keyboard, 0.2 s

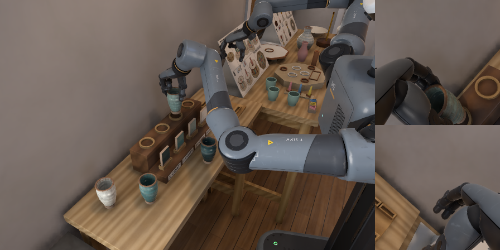R 186 506 1172, 4 99 15, -87 -4 49, 59, tips 17 9 124, 27 85 125, 6 85 125, -13 41 67. L -58 531 905, 1 100 1, 71 0 -71, 46, tips 17 -14 124, 26 -77 124, 6 -77 125, -13 -42 57. Camera 723, -1 60 80, 100 2 0

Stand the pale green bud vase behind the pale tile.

L> f3 s2 k1 j1 x14 thumb 1 0 -1 index 1 0 0 ring 0 -2 0
